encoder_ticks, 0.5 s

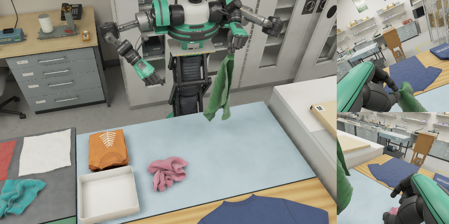R joints 54 79 -40 101 113 -55 3, 493 -286 1246, 2 51 -86, 93 30 20, 20, tips 15 22 124, 15 72 125, 6 44 74, -10 40 66, -21 40 59. L joints 90 35 -58 114 47 -93 77, 503 47 1372, 37 -24 -90, -93 -15 -34, 0, tips 17 -39 123, 18 -54 124, 6 -45 63, -10 -42 56, -22 -41 51. Torso joints 403. Base. Camera 1510 -416 2077, -69 12 -71, 17 98 -1
2660,2946,1596,3200,3331,1418,2086,20,15,22,124,15,72,125,6,44,74,-10,40,66,-21,40,59,3070,2450,1391,3346,2586,988,2920,0,17,-39,123,18,-54,124,6,-45,63,-10,-42,56,-22,-41,51,403,0,0,2048

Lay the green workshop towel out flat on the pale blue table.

2648,2874,1583,3154,3351,1421,2097,20,15,23,124,15,71,125,6,43,73,-10,41,66,-21,40,58,3059,2464,1404,3347,2606,1021,2885,0,17,-57,116,20,-38,117,6,-45,63,-11,-43,56,-21,-41,51,403,0,0,2048
